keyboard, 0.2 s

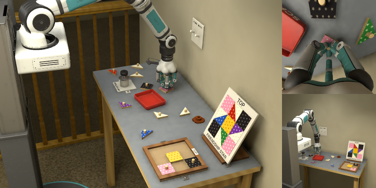R 126 1033 1754, 0 100 0, 96 0 29, 8, tips 0 -12 147, 11 -4 147, 7 9 147, -7 10 147, -12 -4 147. Base. Camera 1060, 0 53 85, 100 0 0

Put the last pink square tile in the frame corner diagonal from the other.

> r13 x8 thumb 0 4 -3 index -6 2 -4 middle -4 -5 -4 ring 3 -5 -4 little 5 2 -4
